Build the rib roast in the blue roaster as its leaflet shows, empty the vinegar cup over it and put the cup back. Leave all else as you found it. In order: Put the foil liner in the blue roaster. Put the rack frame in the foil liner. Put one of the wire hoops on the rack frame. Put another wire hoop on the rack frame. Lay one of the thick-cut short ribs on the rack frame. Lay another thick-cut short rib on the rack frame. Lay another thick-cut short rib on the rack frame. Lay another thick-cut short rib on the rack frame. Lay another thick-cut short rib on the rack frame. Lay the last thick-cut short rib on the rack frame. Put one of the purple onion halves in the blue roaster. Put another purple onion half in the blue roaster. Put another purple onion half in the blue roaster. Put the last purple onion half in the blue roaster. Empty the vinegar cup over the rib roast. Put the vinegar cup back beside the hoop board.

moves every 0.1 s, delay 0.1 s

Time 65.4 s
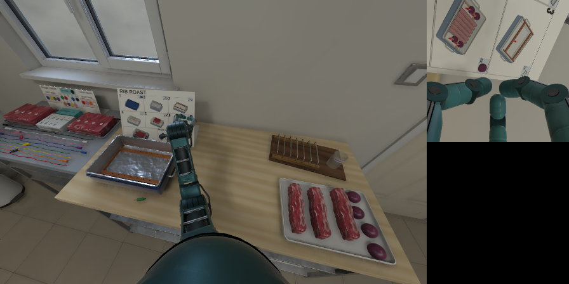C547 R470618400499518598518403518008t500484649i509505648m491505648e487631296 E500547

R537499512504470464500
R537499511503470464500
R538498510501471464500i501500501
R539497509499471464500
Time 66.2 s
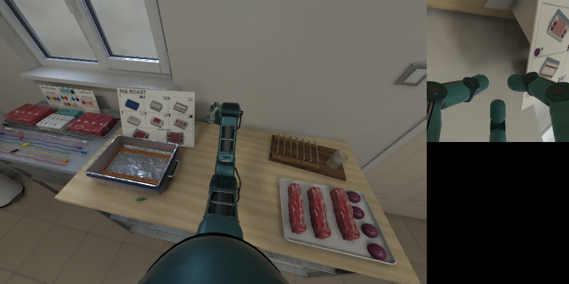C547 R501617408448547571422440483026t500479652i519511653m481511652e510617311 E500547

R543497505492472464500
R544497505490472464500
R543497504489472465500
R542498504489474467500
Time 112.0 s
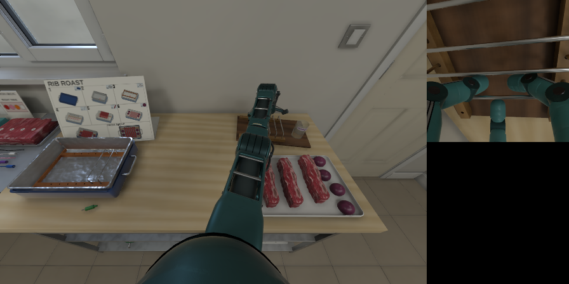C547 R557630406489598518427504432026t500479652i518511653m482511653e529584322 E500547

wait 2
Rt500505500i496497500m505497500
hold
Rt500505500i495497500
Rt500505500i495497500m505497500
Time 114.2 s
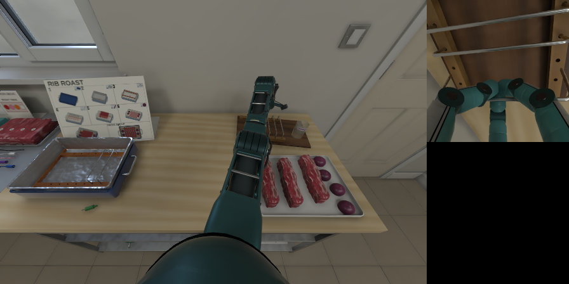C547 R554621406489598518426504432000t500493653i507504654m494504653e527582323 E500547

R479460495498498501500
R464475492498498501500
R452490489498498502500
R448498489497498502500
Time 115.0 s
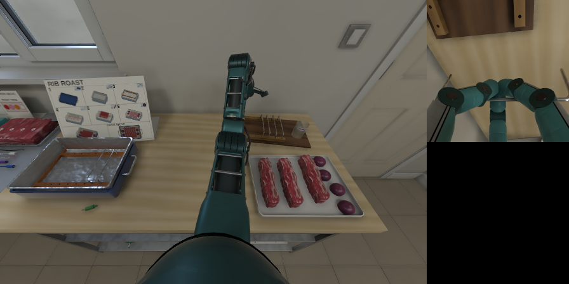C547 R523604399485598514430500429000t500493653i507504654m494504653e512587326 E500547

R448501486
R448500486498499501500
R449500485498498501500
R449500484
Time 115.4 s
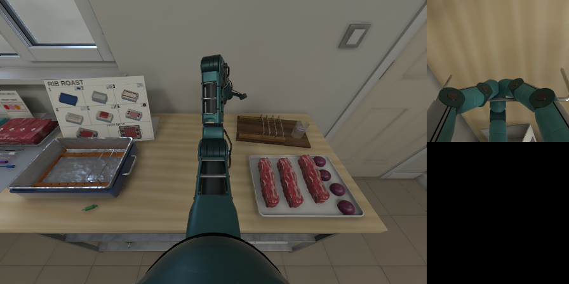C547 R501605393484598511432497427000t500493653i507504654m494504653e499592325 E500547

R449500483499498501500
R449500483t500506497
R450500483500498500500t500505497i493496496m507496496
R450500483501498500500
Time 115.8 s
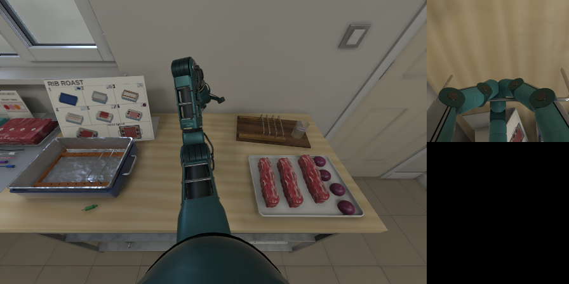C547 R479605386483598509434496425000t500493653i507504654m494504653e486595322 E500547

R450500482502498500500m506496497
R450500481502497500500t500505498
R450500480503497500500
R450500480503497500500
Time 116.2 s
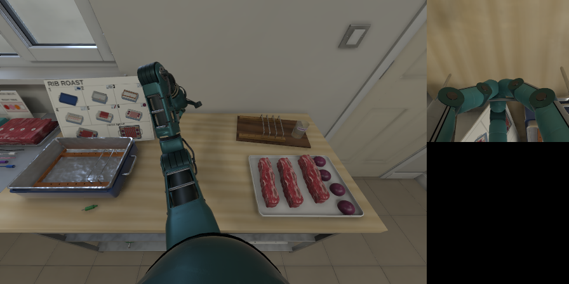C547 R457605378483598512436498423000t500493653i507504654m494504654e472597317 E500547

R450501480503498500500
R451500479503498501500
R451500479502498501500
R451500479m507496496
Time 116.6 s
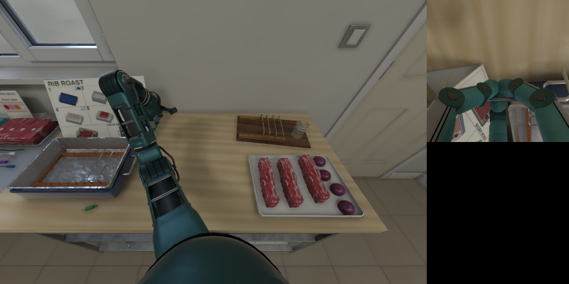C547 R436605369482597516439502421000t500493653i507504654m494504654e459599310 E500547

R451500479501499500500
R452500478500499501500
R452499477499500501500
R452499477
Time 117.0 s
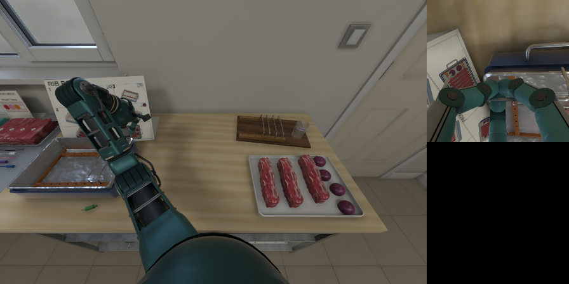C547 R415605360482597517440502420000t500493653i507504654m494504654e447596302 E500547

R452500477499501500500
R453500476498501500500
R453502476498501500500
R454505477498501500500
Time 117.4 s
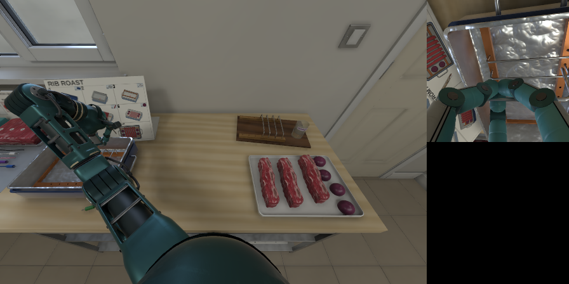C547 R394605350482597515439501421000t500493653i507504654m494504654e436587294 E500547

R462516480t500506497i492495495m508495495
R475532487499501500500i491495495m509495495
R487540494t500507496i490494494
R495536499
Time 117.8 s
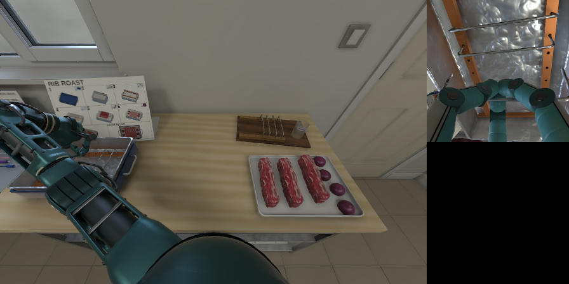C547 R378612342483598513438500422000t500493653i507504654m494504653e429580288 E500547

R500525500m509495495
R501511500
Rt500506497i491495495m508495495
Rt500504498i493496496m506496496
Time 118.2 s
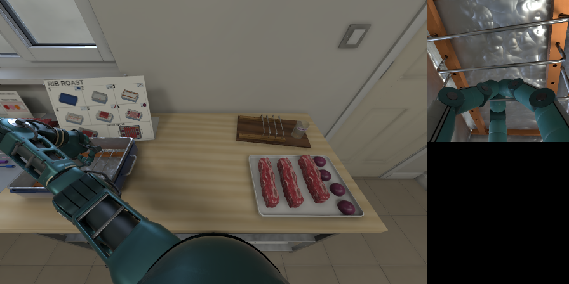C547 R377624341483598512438499422000t500493653i507504654m494504653e430585287 E500547

hold
R499501500502500500500
R497504499504501500500t500505498
R496504498504501500500
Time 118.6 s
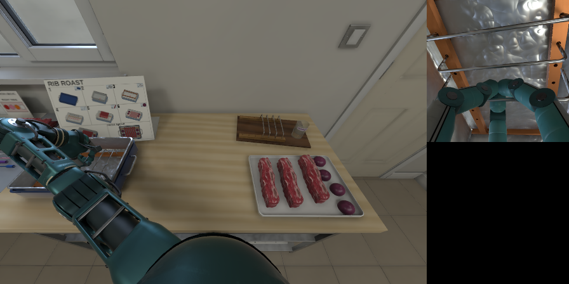C547 R377624341483598514438500422000t500493653i507504654m494504653e430585287 E500547

hold
hold
hold
hold
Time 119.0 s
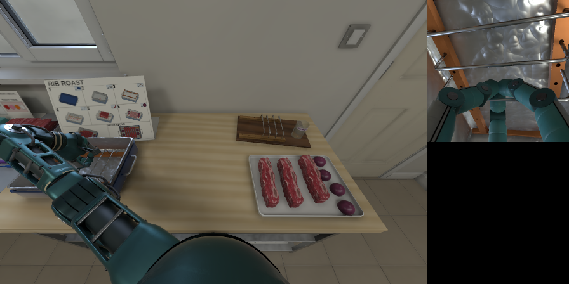C547 R376625341483597517437503422000t500493653i507504654m494504653e429586285 E500547

R502500500501501500500
R504500500502501500500
R504501500
hold
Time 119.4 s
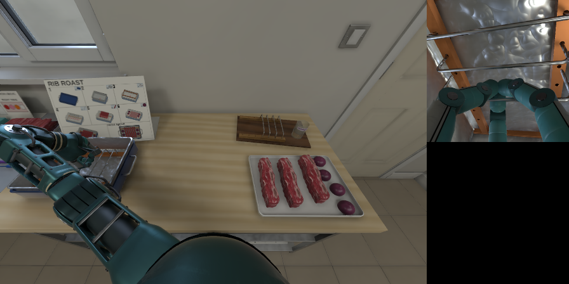C547 R376625341483597519436504423000t500493653i507504654m494504653e430588285 E500547

hold
hold
R499501500
R498502500
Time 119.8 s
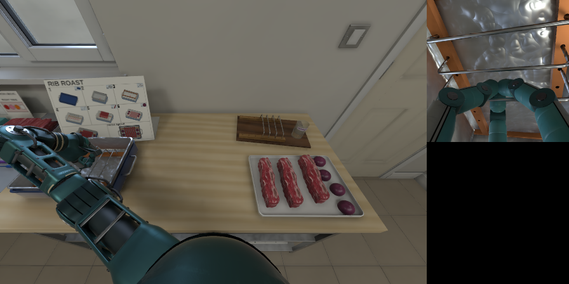C547 R377625341483597519436504423000t500493653i507504654m494504653e430589285 E500547

R498503500
R498503500
R498503500
R498503500
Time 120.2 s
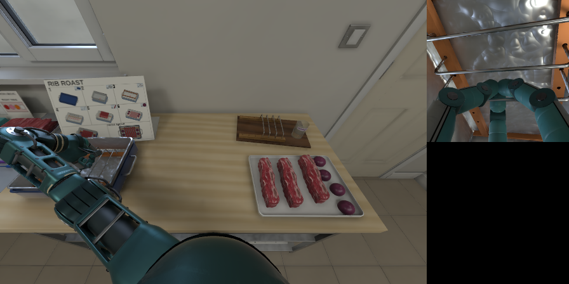C547 R376626341483597519436504423000t500493653i507504654m494504653e430588285 E500547

R498503500
R498503500
R500503500
R502504500
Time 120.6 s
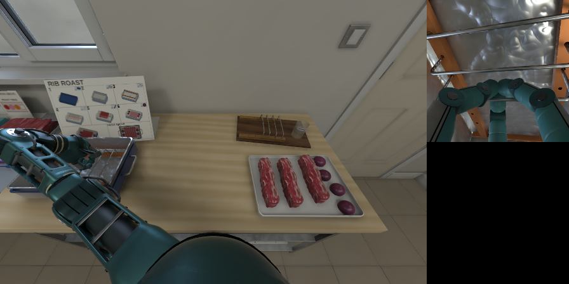C547 R375628341483597519436504423000t500493653i507504654m494504653e429587285 E500547

R502504500
R502504500
R502503500
R501503500
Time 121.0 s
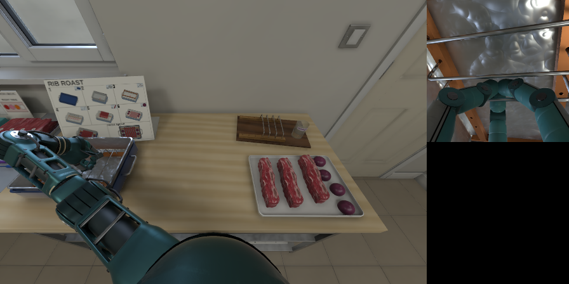C547 R376629341483597519436504423000t500493653i507504654m494504653e430589285 E500547

hold
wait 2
Rt500503498i495497497m505497497
Rt500496499i502501498m498501498
Rt500489499i509505499m491505499
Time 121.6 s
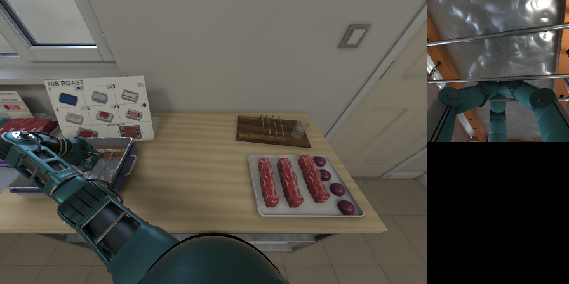C547 R376630341483597519436504423000t500493653i507504654m494504653e430590285 E500547

Rt500487499i511506499m488507499
Rt500490500
hold
hold
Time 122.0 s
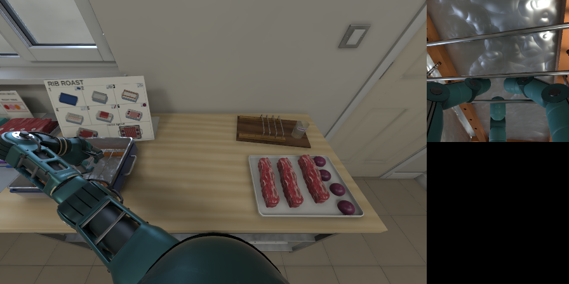C547 R376630341483597519436504423021t500480652i516509652m484509652e430590285 E500547

hold
R501499500
hold
R501498500
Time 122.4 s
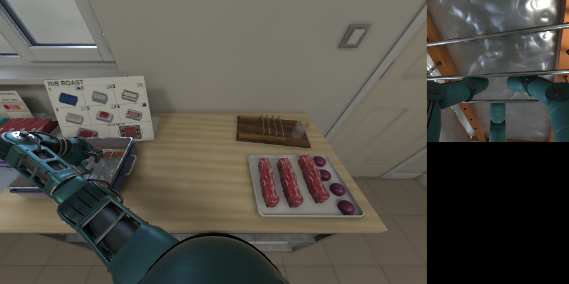C547 R376630341483597519436504423026t500479652i518510652m481511652e430590285 E500547

R501498500
R501497500
R502496500
R503493500
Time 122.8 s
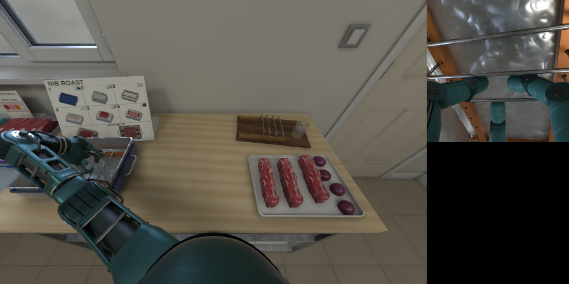C547 R376629341483597519436504423026t500479652i518510652m481511652e430590285 E500547

R504490500
R504482500
R504471501
R512467506
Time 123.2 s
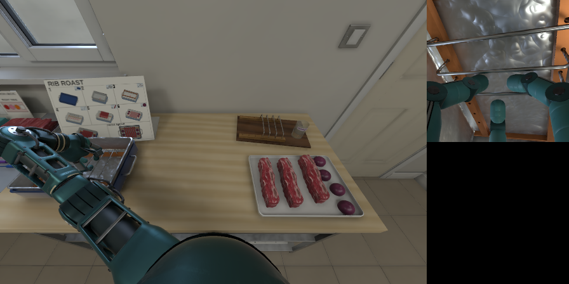C547 R378624341483597519436504423026t500479652i518510652m481511652e430590285 E500547

R527471513498499500500
R539481520497499499500
R546492524497499499500
R548499524497499499500
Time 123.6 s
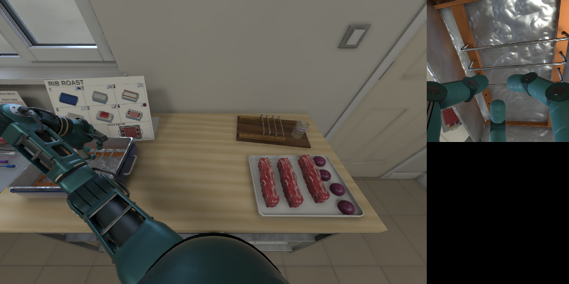C547 R388612346483597517437503422026t500479652i518510652m481511652e434590290 E500547

R548501523
R548500523498499499500
R549500523
R550500522499499500500
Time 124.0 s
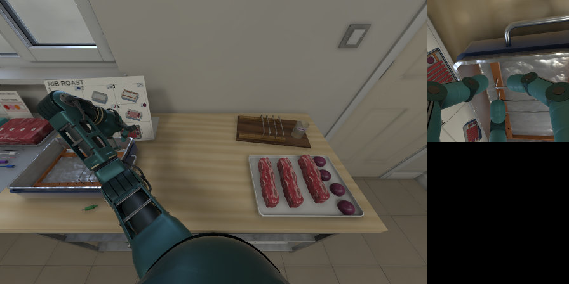C547 R408612356484598513438500421026t500479652i518510652m481511652e444597299 E500547

R549500521
R549500521499499500500
R549500521
R550500521
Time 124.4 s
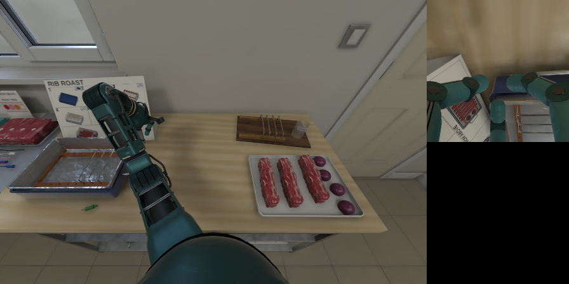C547 R430612366483598512439499420026t500479652i518510652m481511652e456602306 E500547

R550500520499500500500
R550500519
R550500519499500500500
R550500519499500500500
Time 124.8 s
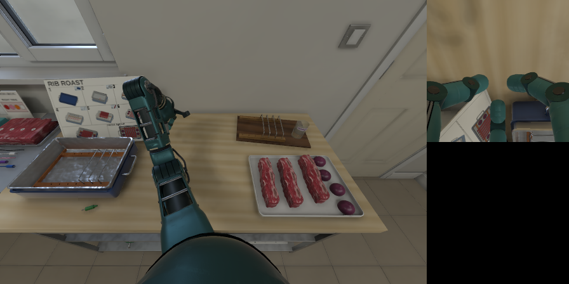C547 R448612373483598510440498420026t500479652i518510652m481511652e469603313 E500547

R551500519
R551500518500501500500
R551500517
R551500516
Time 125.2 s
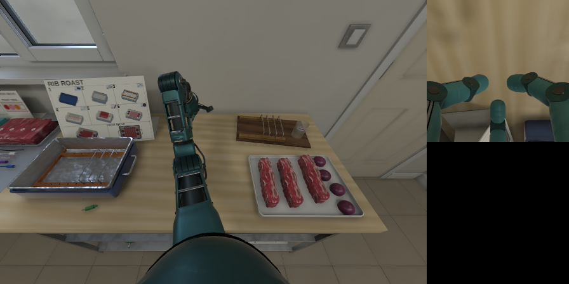C547 R473612382483598509439497420026t500479652i518510652m481511652e483603318 E500547

R551500516502501500500
R551500515
R551500515502501500500
R551500515502501499500
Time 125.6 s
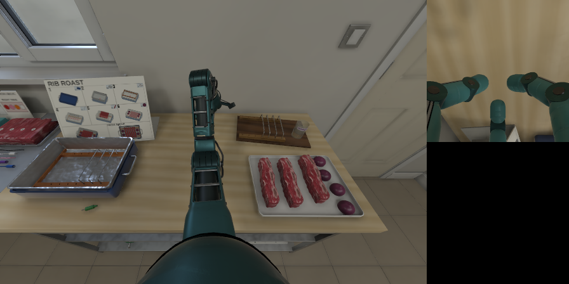C547 R495612389483598510439498421026t500479652i518510652m481511652e497601321 E500547

R552500514502501499500
R552499513503501499500
R552500512503501499500
R552500512503501499500
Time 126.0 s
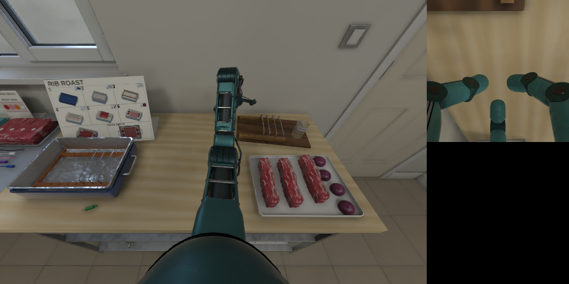C547 R517612395484598513438500422026t500479652i518510652m481511652e510597322 E500547

R552500512503502499500
R552500512504502498500
R552500511504502498500
R551501510504502498500
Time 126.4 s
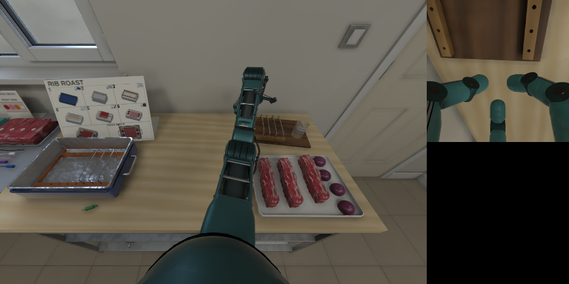C547 R540613401485597517436504423026t500479652i518510652m481511652e522591322 E500547

R550504510503503498500
R540511508503502498500
R523520505
R509521502
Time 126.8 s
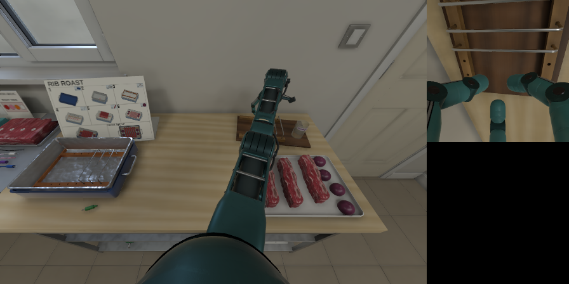C547 R560615405488597522434509425026t500479652i518510652m481511652e532582321 E500547

R502511501
hold
hold
hold
